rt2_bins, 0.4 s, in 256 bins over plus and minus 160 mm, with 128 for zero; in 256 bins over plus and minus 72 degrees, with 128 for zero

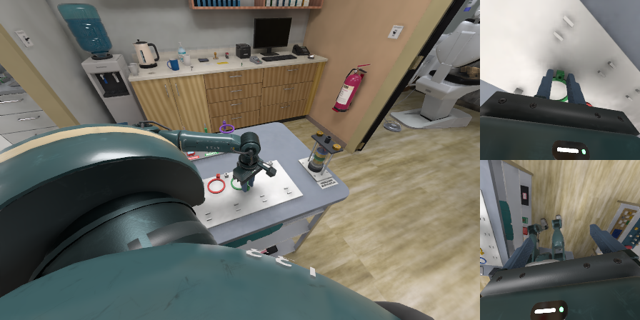R 351 -224 359, 0 0 -100, 0 -100 0, 110. L 373 318 30, -1 -1 -100, -100 -2 1, 27. Base. Head 46 44. Camera 86 60 546, 50 52 -69, 72 -69 0

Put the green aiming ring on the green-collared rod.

0 128 128 128 128 128 128 0 128 128 128 128 128 128 239 128 128 128 128 128
